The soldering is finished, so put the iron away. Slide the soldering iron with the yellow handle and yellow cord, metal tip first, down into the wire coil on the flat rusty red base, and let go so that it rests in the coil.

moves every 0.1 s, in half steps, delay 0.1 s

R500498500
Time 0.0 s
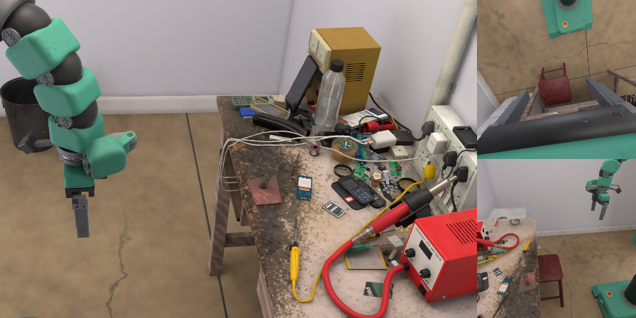C538 R446694453500600500482500598110e401592470

R510500501500496498500
R528502504500488496491
R556508507500480492500
R579512511501472488481
R596514510501466486500
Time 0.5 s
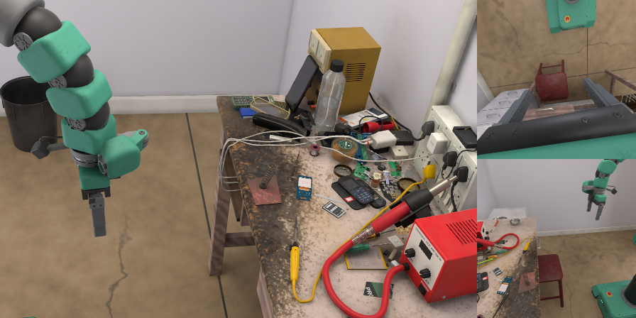C538 R459697455505600501466501594091e407595468

R602514510501462484488
R605520513503462482500
R605520515503462482488
R607522513501464482500
R609524515501464482488
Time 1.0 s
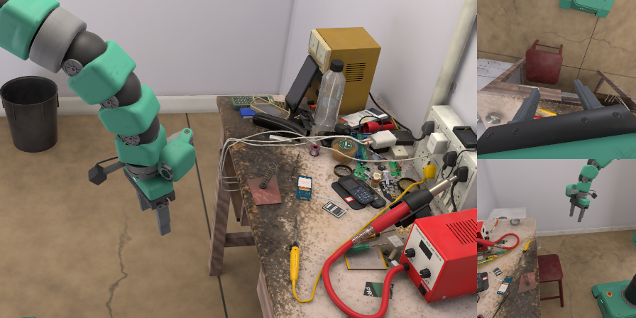C538 R487702459516598507437505578056e424604463

R611524515501462480500
R611528515501462480491
R611532517501464482500
R611534519501464482494
R609538519501464482500
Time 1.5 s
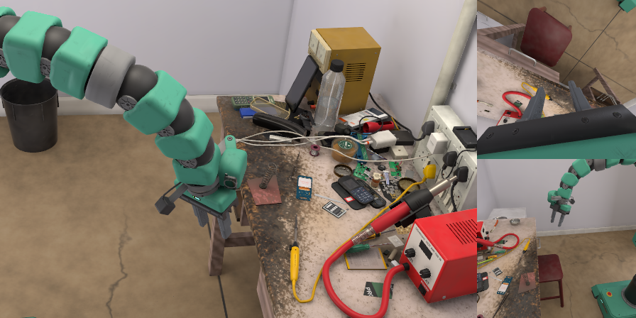C538 R516711464525596516416513553040e443621460

R607542519501466482500
R603546518501470484500
R595546520501474484500e564588502
R585550519501476484500e558588496
R575556523503478486497e548598495
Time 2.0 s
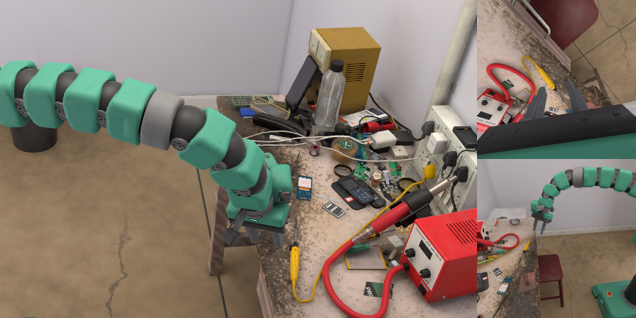C538 R541724469529592524407522530040e462645462

R563556524501482488497e540594496
R539546516500488492497
R521526511
R508510504502498494500
hold
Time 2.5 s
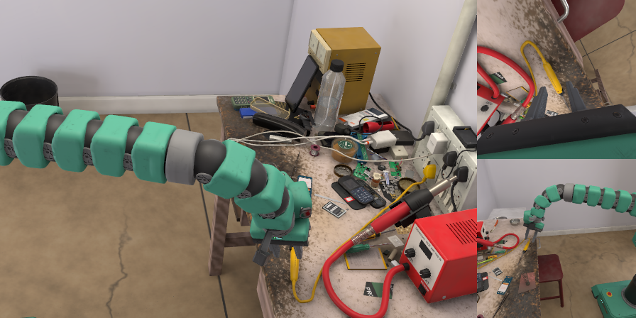C538 R548733472532591527406526523037e469662462

hold
hold
hold
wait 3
R498494500
hold
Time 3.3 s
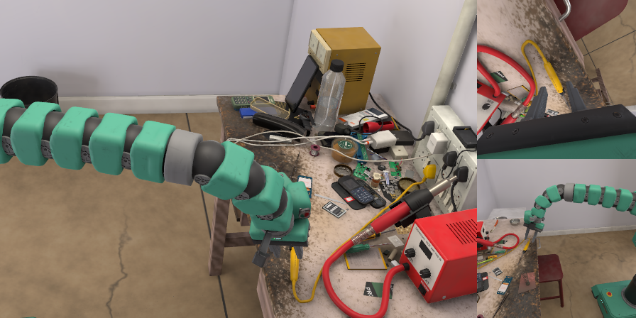C538 R548733472532591528406526523037e468661461

hold
hold
R508512506
R517528513
R519540515500500502500
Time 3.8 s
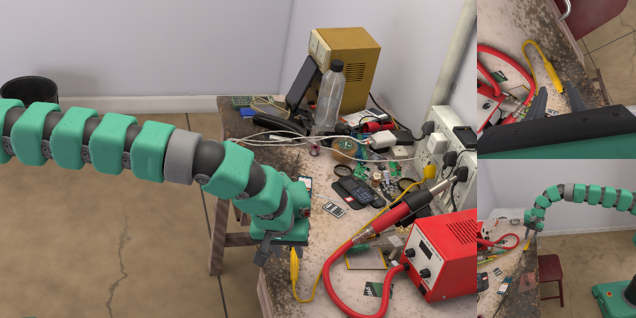C538 R549734473532591528406526523037e470666462

R515536513
R509528509
R506518506
R504506502500502498500
hold
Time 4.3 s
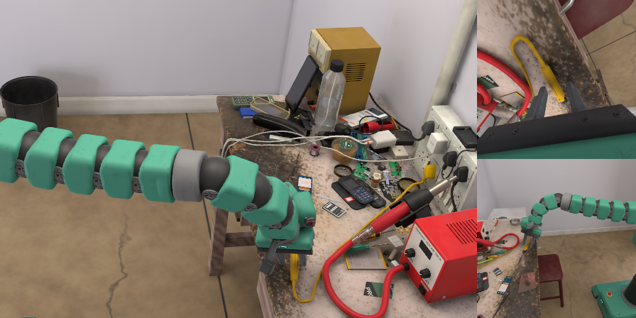C538 R552742476531591527406525523037e472677464

hold
R498498498500500500463
R498498500
hold
hold
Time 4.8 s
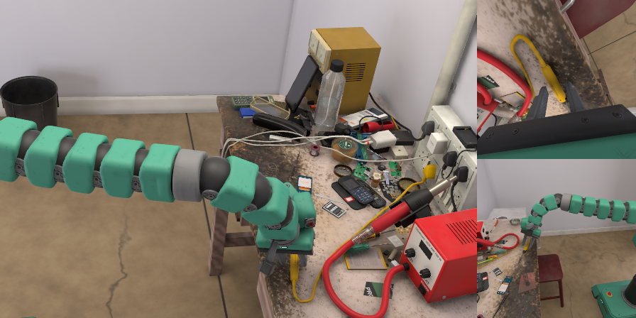C538 R553742476532591527406526524017e472676464

hold
hold
R500484508
R499468522
R499454550
R498448572498498500500
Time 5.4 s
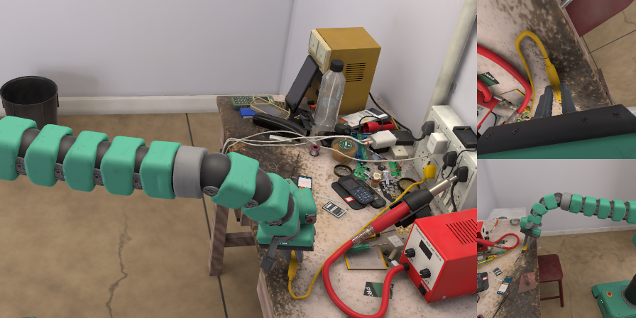C538 R553738479532591527406526524016e472671467

R501444584492494498500
R505436578486488493500
R509438557481482489500
R512444537477478487500
R514444529475478486500
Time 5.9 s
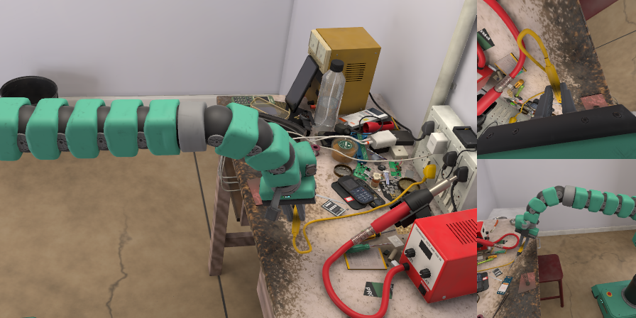C538 R554723498535592518406534508016e470660482

R515446523475478486500
R511448523475476486500
R509450519473476486500
R507448520473478486500
R507448520473478486500
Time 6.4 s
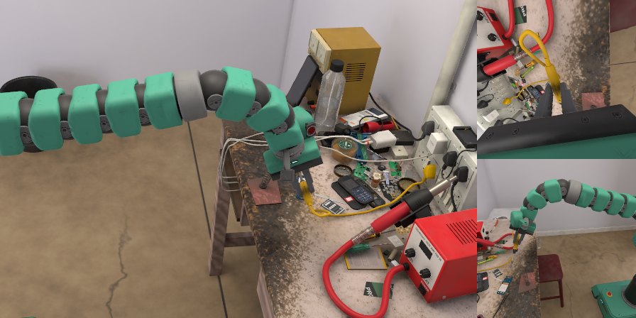C538 R557710503544590505413544479016e468654491

R503448518473478486500
R503452520475476486500
R501452520475476486500
R497452522473476486500
R495454522473478486500
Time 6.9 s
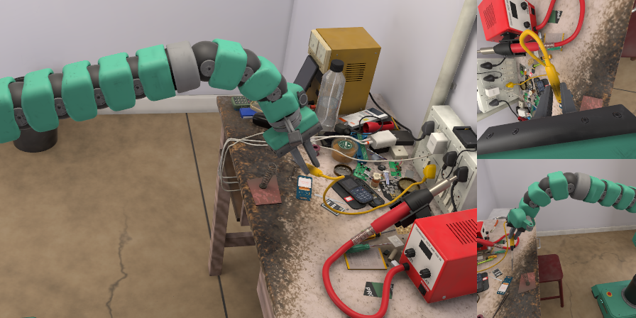C538 R558698508555583494426546451016e462644499

R493456522475478486500
R491458521475478486500
R488460525473476488500
R488464525473476488500
R486464527475478486500
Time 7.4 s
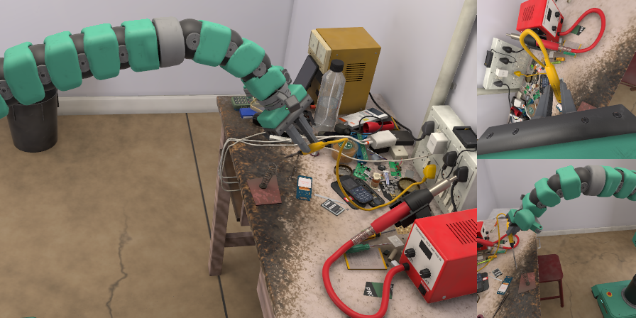C538 R556690514566574488442539429016e454634507

R484470529475478486500
R482472533473476486500
R480476533473476488500
R482478537475478488500
R480482535475480488500
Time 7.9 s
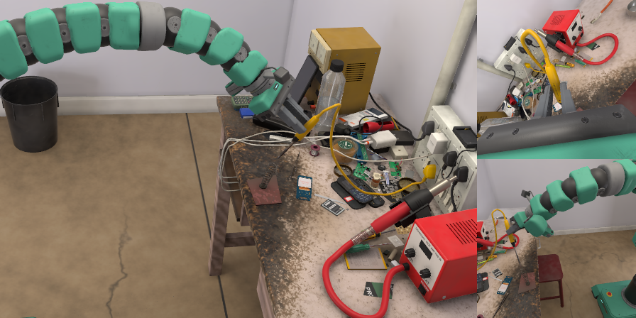C538 R552683522577562487463526411016e444629515

R482488535479480489500
R486494527483486491500
R491494519488490493500
R493494512494494498500
R496494504
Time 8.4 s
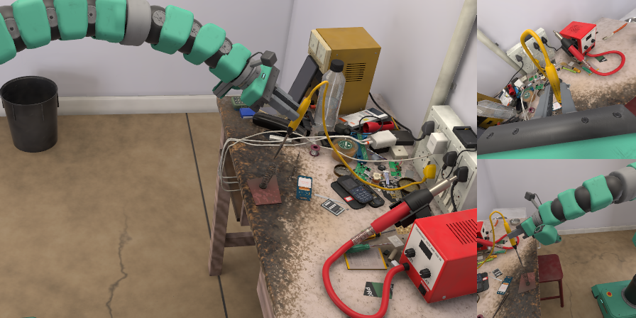C538 R549681529584554488478513403016e438629521

hold
hold
hold
R500506500
R502516502500500498500
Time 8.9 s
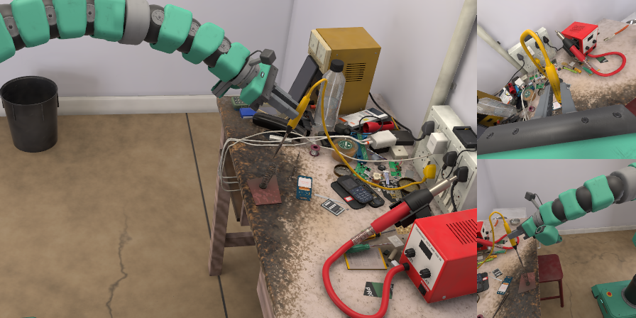C538 R549682529583554488478513403016e438630521

R502526504
R500532504
R494542504
R490550505502500500500
R488552503504500500500
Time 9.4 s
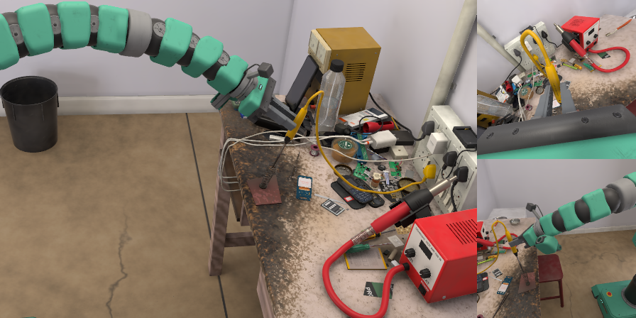C538 R548694530584553488477514404016e439637522

R490554503508500500500
R490550501508500502500
R490546501506500502500
R492532502
R496518500
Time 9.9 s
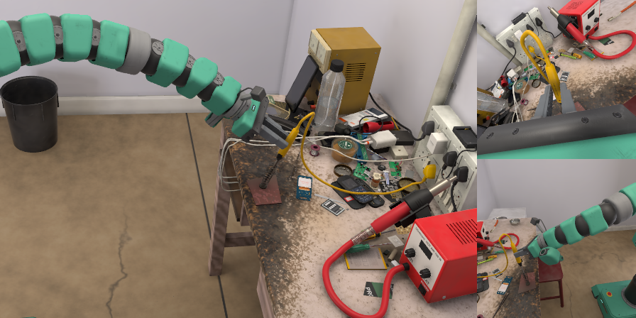C538 R546706530583555490477518404016e439644522

R498506502
hold
hold
hold
R498496500500500500534
hold
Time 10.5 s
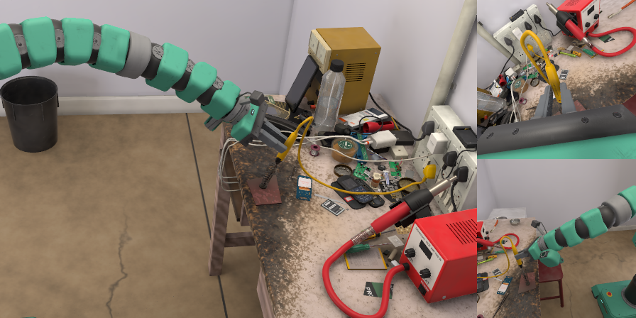C538 R546706530583555490477518404025e439645521

hold
hold
R490492501500500500527
R476482505
R455466507
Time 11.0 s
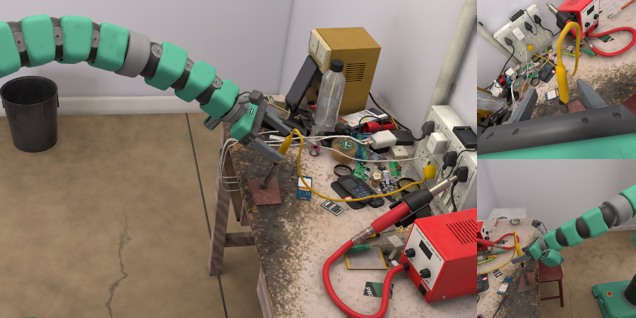C538 R543705531583555490477518404077e436643523

R437448508
R425434509
R427428510
R437438508
R453448507
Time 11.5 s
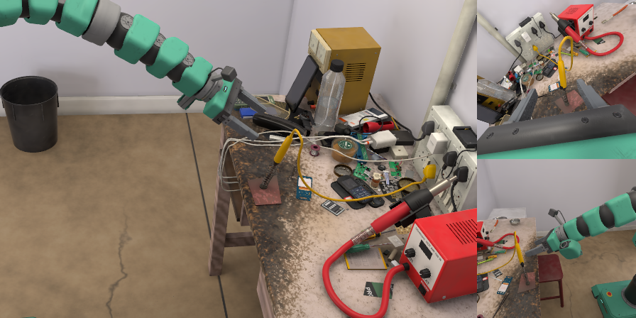C538 R527690533584554491478519404077e419626533

R472466504
R488480503
R496492502
hold
hold
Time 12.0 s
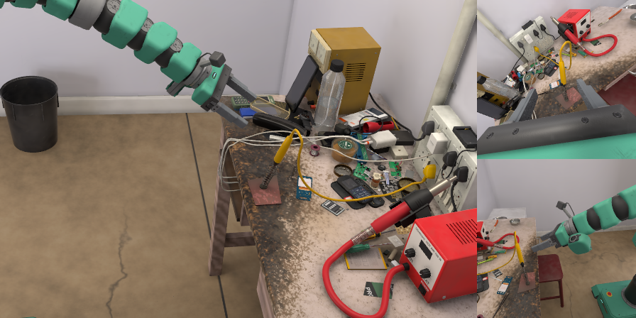C538 R523686533583555490477518404077e416622534

hold
hold
hold
hold
hold
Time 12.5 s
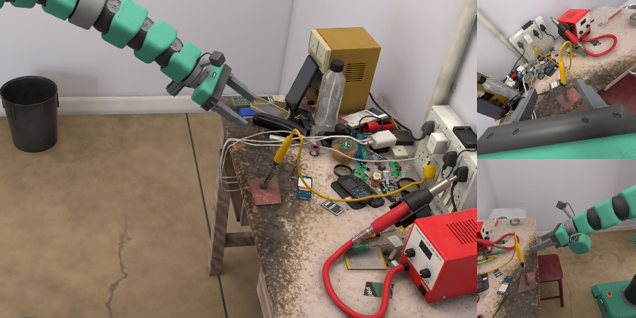C538 R523686533583555490477518404077e416622534

hold
hold
hold
hold
hold
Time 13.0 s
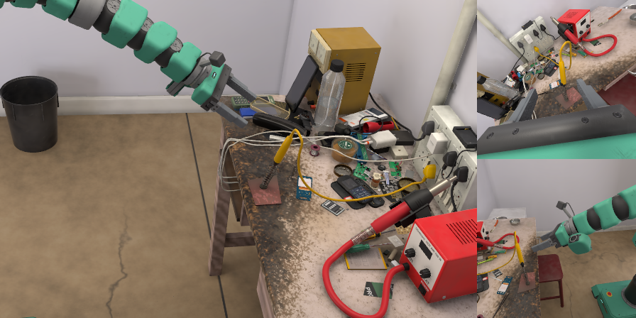C538 R523686533583555490477518404077e416622534

done
